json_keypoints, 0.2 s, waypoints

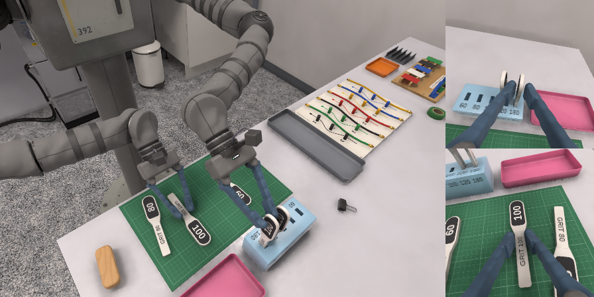R 564 -69 19, 75 -1 -67, -1 -100 0, 19. L 752 15 162, 84 0 -55, -1 -100 0, 16. Camera 873 -235 650, -49 46 -74, 65 76 5
{"right": {"points": [474.4, -67.7, 99.5, 564.0, -49.9, 19.4, 563.6, -88.5, 19.6]}, "left": {"points": [651.9, 15.0, 227.1, 752.2, -3.2, 161.4, 752.5, 32.5, 161.6]}}

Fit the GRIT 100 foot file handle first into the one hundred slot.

{"right": {"points": [471.9, -67.7, 120.7, 562.4, -55.9, 42.1, 562.6, -75.9, 42.0]}, "left": {"points": [621.3, 19.7, 243.8, 720.7, -1.5, 177.6, 721.4, 34.2, 176.9]}}
